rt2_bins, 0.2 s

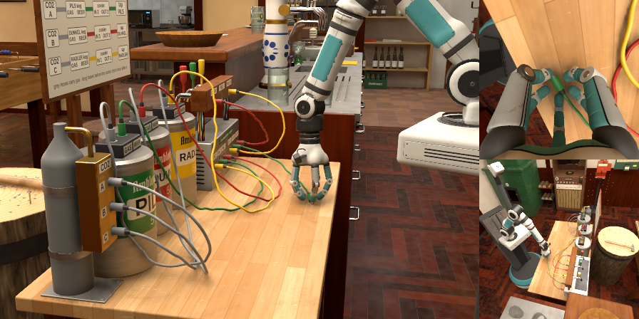R 432 139 19, -9 9 -99, 69 -71 -13, 38, tips 0 -29 148, 24 -8 147, 15 20 147, -15 21 147, -25 -8 147. Base. Camera -278 1492 547, 56 -79 -27, -82 -58 0

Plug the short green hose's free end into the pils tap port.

0 128 128 127 129 130 128 215 128 130 127 125 129 126 126 125 126 130 125 126 132 129 126 128 128 128
